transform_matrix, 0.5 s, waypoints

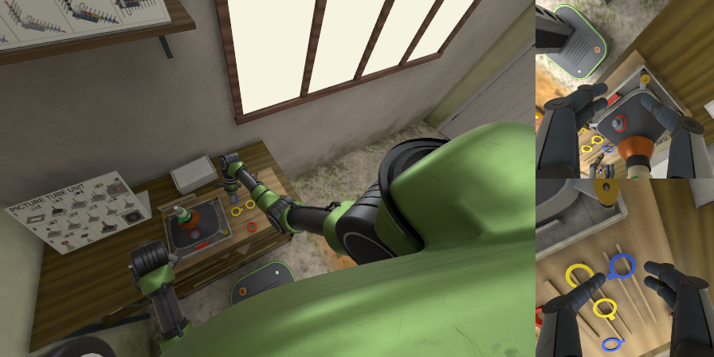R 560 -46 877, 17 7 -98, 93 -33 13, 53, tips 0 -35 145, 12 34 146, -12 35 146. L 349 271 983, 0 0 -100, 76 65 0, 46, tips 0 31 145, 12 -31 147, -12 -31 146. Base. Camera 95 -29 1730, 47 -23 -85, -43 -90 0
right matrix: 0.320 0.933 0.166 0.560 0.940 -0.334 0.067 -0.046 0.118 0.134 -0.984 0.877; gripper: 0.053; thumb: 0.000 -0.035 0.145; index: 0.012 0.034 0.146; middle: -0.012 0.035 0.146
left matrix: -0.650 0.760 -0.001 0.349 0.760 0.650 -0.004 0.271 -0.002 -0.004 -1.000 0.983; gripper: 0.046; thumb: 0.000 0.031 0.145; index: 0.012 -0.031 0.147; middle: -0.012 -0.031 0.146
base: 0.000 0.000 0.000

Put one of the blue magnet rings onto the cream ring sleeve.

right matrix: 0.315 0.949 0.001 0.562 0.949 -0.315 0.000 -0.046 0.000 0.001 -1.000 0.855; gripper: 0.052; thumb: 0.000 -0.036 0.145; middle: -0.012 0.035 0.147
left matrix: -0.649 0.761 -0.001 0.349 0.761 0.649 -0.005 0.271 -0.004 -0.004 -1.000 0.983; thumb: 0.000 0.032 0.145
